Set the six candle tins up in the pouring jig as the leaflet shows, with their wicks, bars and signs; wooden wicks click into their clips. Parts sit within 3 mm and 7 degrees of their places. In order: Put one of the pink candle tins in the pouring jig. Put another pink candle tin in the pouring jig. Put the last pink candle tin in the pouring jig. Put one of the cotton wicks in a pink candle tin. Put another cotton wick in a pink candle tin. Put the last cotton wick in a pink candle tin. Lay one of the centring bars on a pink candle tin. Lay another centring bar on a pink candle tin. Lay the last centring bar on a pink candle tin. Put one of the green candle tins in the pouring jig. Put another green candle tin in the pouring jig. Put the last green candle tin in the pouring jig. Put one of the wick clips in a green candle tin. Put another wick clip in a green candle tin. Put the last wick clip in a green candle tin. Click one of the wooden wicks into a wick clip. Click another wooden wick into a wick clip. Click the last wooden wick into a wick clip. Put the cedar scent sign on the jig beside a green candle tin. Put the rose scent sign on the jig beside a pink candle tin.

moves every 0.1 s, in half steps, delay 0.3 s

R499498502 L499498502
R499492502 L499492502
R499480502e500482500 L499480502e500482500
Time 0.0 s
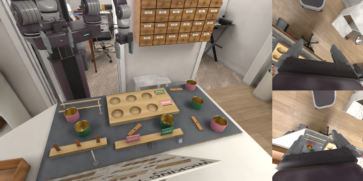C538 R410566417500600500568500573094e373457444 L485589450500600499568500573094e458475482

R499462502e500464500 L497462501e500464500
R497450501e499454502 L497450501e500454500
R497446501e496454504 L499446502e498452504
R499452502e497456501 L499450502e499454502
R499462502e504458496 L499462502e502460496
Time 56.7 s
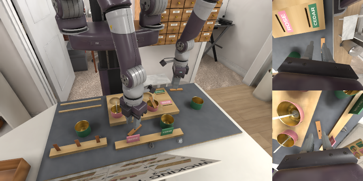C538 R499616343499600500575500434029e478497366 L557614407499600499506501600029e563487402

hold
hold
hold
hold
hold
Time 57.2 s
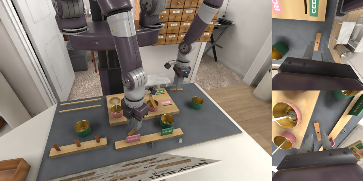C538 R500617342500600499575499434029e478498366 L561618412500600500488500599029e568491406

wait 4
L497498501
hold
hold
R500514500 L498512499
R502528501 L500528500500498500500
R502530501 L499532502
R500524500 L499524502
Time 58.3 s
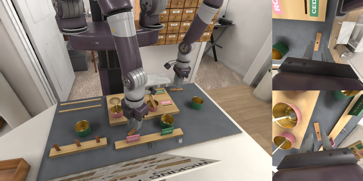C538 R500617342500600499575499434029e478498366 L561618411500600500488500599029e568491406

R497514501 L496512503
L497502501
hold
R497498501500500500471 L497498501501500498471
hold
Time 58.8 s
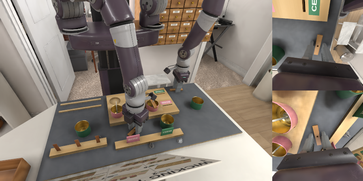C538 R501624342500600500575500434029e479504365 L561624411499600500487500599029e570498405

hold
hold
hold
hold
R496478503500498500500
R494456504500494500500
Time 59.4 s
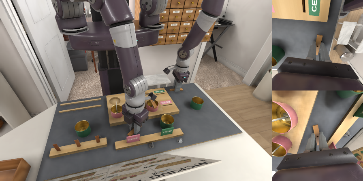C538 R501624342500600500575500434015e479504365 L561624411500600501487500599015e570498404

R483434512500482500500
R469424520500466500500
R458416530502452501500
R450418533502442501500 L499498502498500499500
R449428535501440503500
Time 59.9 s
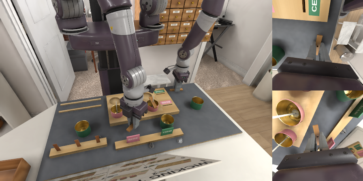C538 R499616343500600499579499439015e477496366 L561624411500600501487499599015e570498404

R449442535501440503500
R449464535501440503500 L497498501
R449486535502440501500
R456500529502448501500
R464506522501462503500
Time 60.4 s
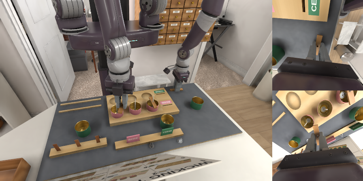C538 R486596352501600499599499489015e469476372 L561624411500600500488500599015e570498404

R479504514499478502500
hold
hold
hold
hold
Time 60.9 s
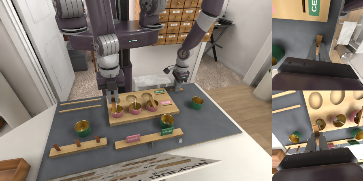C538 R478596357500600500597500524015e465472373 L561624411500600500487500599015e570498404

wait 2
R503502515
R509504527
R510508525
R505512516
R501514507
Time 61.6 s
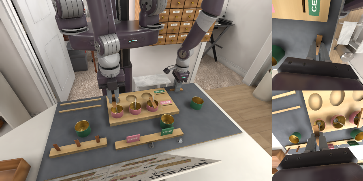C538 R479597359500600500597500524015e465472374 L561624411500600500487500599015e570498404

R499516502
R497522501
R496528503
R496536503
R497540501
